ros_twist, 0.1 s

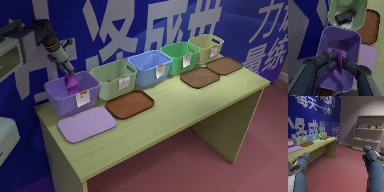R 634 -110 1049, 33 94 -7, 94 -32 10, 126, tips 0 -75 146, 12 74 147, -12 74 147. L 129 732 925, 21 33 -92, 84 -55 0, 0, tips 0 11 146, 12 -4 142, -12 -5 143. Camera 554 -231 1567, -8 80 -60, 99 14 6

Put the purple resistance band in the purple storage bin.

right_twist: {linear: {x: 0.000, y: 0.000, z: 0.000}, angular: {x: 0.00, y: 0.00, z: 0.00}}
right_gripper: {position: 0.126}
right_thumb: {thumb_x: 0.000, thumb_y: 0.000, thumb_z: 0.000}
right_index: {index_x: 0.000, index_y: 0.000, index_z: 0.000}
right_middle: {middle_x: 0.000, middle_y: 0.000, middle_z: 0.000}
left_twist: {linear: {x: 0.016, y: 0.019, z: -0.189}, angular: {x: 0.00, y: 0.00, z: 0.00}}
left_gripper: {position: 0.000}
left_thumb: {thumb_x: 0.000, thumb_y: 0.000, thumb_z: 0.000}
left_index: {index_x: 0.000, index_y: 0.000, index_z: 0.000}
left_middle: {middle_x: 0.000, middle_y: 0.000, middle_z: 0.000}
